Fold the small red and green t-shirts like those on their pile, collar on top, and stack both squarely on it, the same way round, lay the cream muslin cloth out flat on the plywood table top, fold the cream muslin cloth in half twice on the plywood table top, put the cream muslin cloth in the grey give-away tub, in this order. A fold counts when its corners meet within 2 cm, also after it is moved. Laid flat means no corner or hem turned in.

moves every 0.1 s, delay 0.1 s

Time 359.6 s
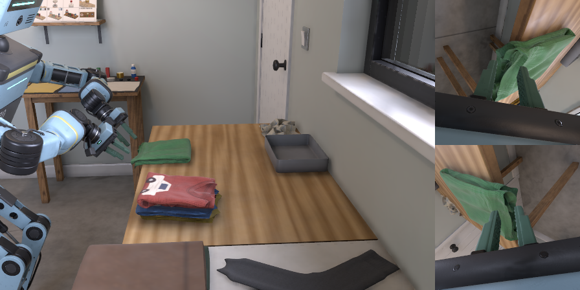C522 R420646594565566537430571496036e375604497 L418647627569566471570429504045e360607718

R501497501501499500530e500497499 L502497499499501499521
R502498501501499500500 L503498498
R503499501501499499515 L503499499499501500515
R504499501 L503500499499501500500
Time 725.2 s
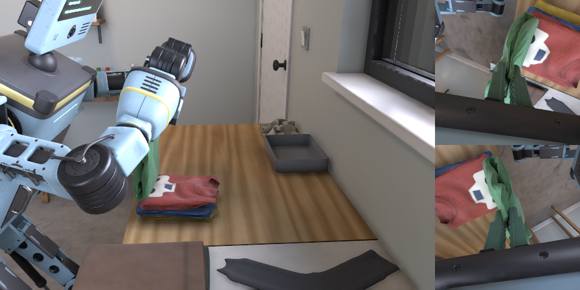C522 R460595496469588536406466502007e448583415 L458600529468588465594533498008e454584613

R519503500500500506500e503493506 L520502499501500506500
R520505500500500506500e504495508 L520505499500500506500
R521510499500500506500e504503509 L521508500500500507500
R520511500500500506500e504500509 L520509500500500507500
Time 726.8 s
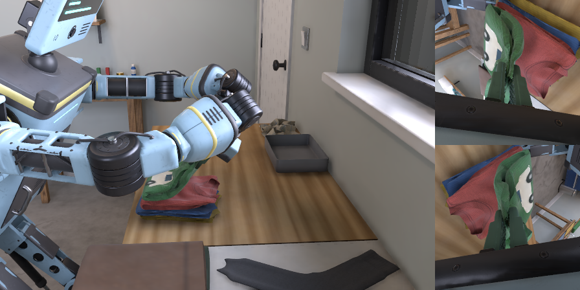C522 R487614495447576537419442502007e454584431 L484617528444576466581559498008e459587598

R504511500500500502500 L504509500500500502500
R503510500500500502500 L503509500500500503500
R503508500500500502500 L502507499500500503500
L501504500
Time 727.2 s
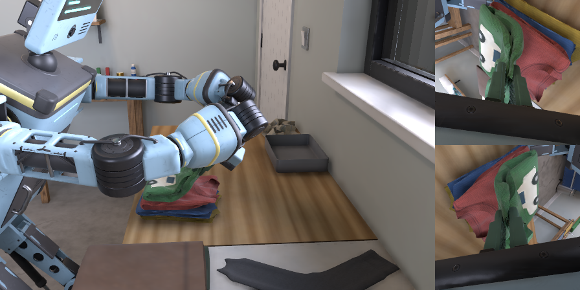C522 R489619495444574537421439502007e455586434 L486621528442574465579561498008e459588596

R500502500
hold
hold
hold
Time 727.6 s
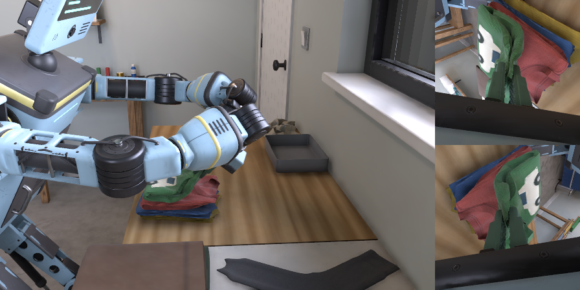C522 R489619495444574537421439502007e455586434 L486621528442574465579562498008e459589596

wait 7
R502503500500500501500 L502502500500500501500
R503506500 L503505499
R504508500500500502500 L504507499500500502500
R505508500500500502500 L504508500500500502500
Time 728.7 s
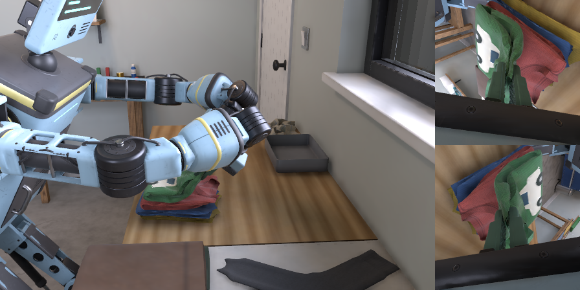C522 R490621495443573537422438502007e455587436 L487623528441573465578563498008e459589594

R505510501500500502500 L504509500500500502500
R504510501500500502500 L504509500500500502500
R504510500 L504509500500500502500
R504510500500500501500 L503508499500500502500
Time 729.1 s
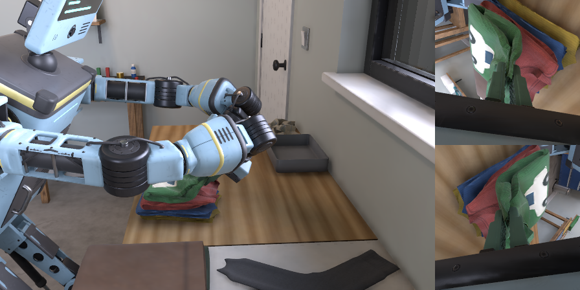C522 R492625496441571537424436502007e456589440 L489627528439571465576564498008e459591591

R503509500500500501500 L502507499
R502508500500500501500 L502506500500500501500
L501504500
R501501500
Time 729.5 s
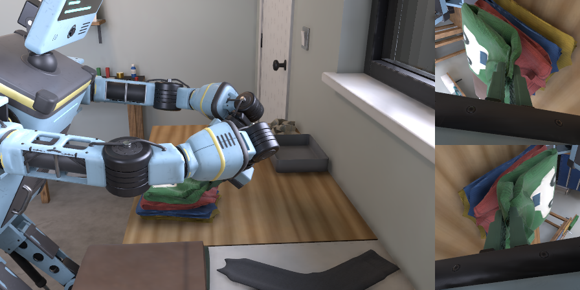C522 R493629495440571537424434502007e456590442 L490630528438570465576565498008e459592589

L500500500
hold
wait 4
R501501500500500500513 L501500500500500501512
R503501500 L503501500
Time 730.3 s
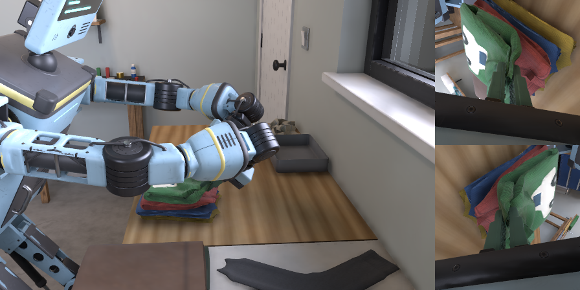C522 R493628495440571537424435502007e456590442 L490630528438571465576565498008e459592589

L502501500500500500500
R501500500 L501500500
R504500500500500498500 L504500500500500498500
R508500500500500496500 L509500499500500496500
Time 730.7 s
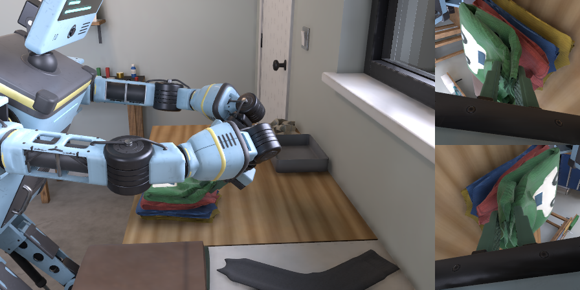C522 R494629495440571537424435502020e456589444 L491630528438571466576565498020e460591588

R510500500500500495500 L512500499500500495500
R510501500500500495500 L512500500500500494500
R511500500500500494500 L512500500500500494500
R511500500500500493500 L513500500500500493500
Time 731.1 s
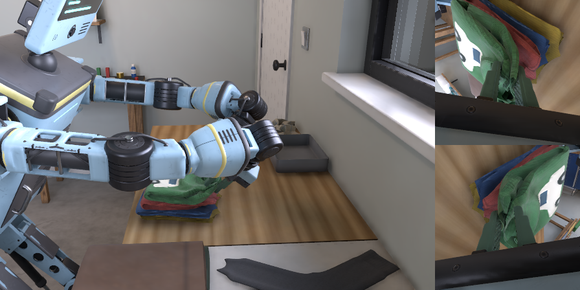C522 R498629495445575537420441502020e457588446 L496630528444575466581559498020e460589585

R511499500500500493500 L513499499500500493500
R511499500500500493500 L513499500500500493500
R511499500500500492500 L512499500500500492500
R511499500500500492500 L512499499500499491500
